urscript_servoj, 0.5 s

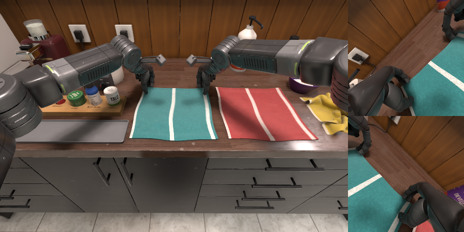R joints 112 17 -124 60 99 -42 35, 699 -122 933, 0 0 -100, 98 18 0, 36, tips 15 21 124, 24 72 126, 7 72 126, -10 40 66, -21 40 59. L joints 98 20 -93 59 73 -57 34, 702 108 934, 0 0 -100, -98 19 0, 36, tips 15 -21 124, 24 -72 125, 6 -73 125, -10 -40 66, -21 -39 60. Torso joints 240. Base. Head 0 39. Camera 125 0 1332, 72 0 -70, 0 -100 0
servoj([1.9626, 0.3043, -2.1715, 1.0553, 1.7208, -0.7296, 0.6113]) # right
rq_move(160) # right
set_thumb([0.015, 0.021, 0.124]) # right
set_index([0.024, 0.072, 0.126]) # right
set_middle([0.007, 0.072, 0.126]) # right
set_ring([-0.010, 0.040, 0.066]) # right
set_little([-0.021, 0.040, 0.059]) # right
servoj([1.7130, 0.3452, -1.6295, 1.0261, 1.2822, -1.0016, 0.5961]) # left
rq_move(159) # left
set_thumb([0.015, -0.021, 0.124]) # left
set_index([0.024, -0.072, 0.125]) # left
set_middle([0.006, -0.073, 0.125]) # left
set_ring([-0.010, -0.040, 0.066]) # left
set_little([-0.021, -0.039, 0.060]) # left
set_torso([0.240])
set_base([0.000, 0.000, 0.0000])
set_head([-0.0016, 0.6809])

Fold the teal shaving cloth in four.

servoj([1.9569, 0.3029, -2.1720, 1.0529, 1.7174, -0.7255, 0.6128]) # right
rq_move(161) # right
set_thumb([0.015, 0.022, 0.124]) # right
set_little([-0.022, 0.040, 0.058]) # right
servoj([1.7081, 0.3505, -1.6307, 1.0341, 1.2767, -0.9977, 0.6011]) # left
rq_move(158) # left
set_index([0.024, -0.072, 0.126]) # left
set_little([-0.020, -0.039, 0.060]) # left
set_base([0.000, 0.000, -0.0001])
